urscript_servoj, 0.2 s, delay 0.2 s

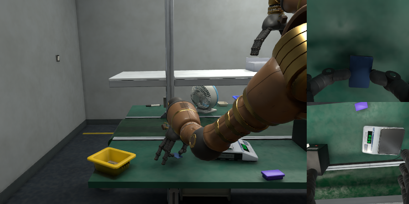R joints 110 -23 5 9 -113 -65, 665 42 486, 0 0 -100, 0 100 0, 126, tips 0 -75 145, 23 74 147, 0 74 147, -23 74 147. L joints 38 22 62 17 -101 114, 632 446 33, 0 1 -100, 57 -82 -1, 26, tips 0 26 130, 23 -90 139, 0 -18 131, -23 -83 143. Torso joints 709. Camera -340 493 495, 98 5 -21, 5 -100 -2
servoj([1.9250, -0.4073, 0.0787, 0.1497, -1.9731, -1.1276]) # right
rq_move(0) # right
set_thumb([0.000, -0.075, 0.145]) # right
set_index([0.023, 0.074, 0.147]) # right
set_middle([0.000, 0.074, 0.147]) # right
set_ring([-0.023, 0.074, 0.147]) # right
servoj([0.6639, 0.3867, 1.0764, 0.2966, -1.7707, 1.9930]) # left
rq_move(202) # left
set_thumb([0.000, 0.026, 0.130]) # left
set_index([0.023, -0.090, 0.139]) # left
set_middle([0.000, -0.018, 0.131]) # left
set_ring([-0.023, -0.083, 0.143]) # left
set_torso([0.709])

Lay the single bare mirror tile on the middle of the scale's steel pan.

servoj([1.9244, -0.4072, 0.0797, 0.1496, -1.9736, -1.1277]) # right
servoj([0.7571, 0.2935, 1.0911, 0.2334, -1.8557, 1.9921]) # left
rq_move(232) # left
set_thumb([0.000, 0.021, 0.128]) # left
set_index([0.023, -0.083, 0.142]) # left
set_middle([0.000, -0.011, 0.128]) # left
set_ring([-0.023, -0.082, 0.143]) # left
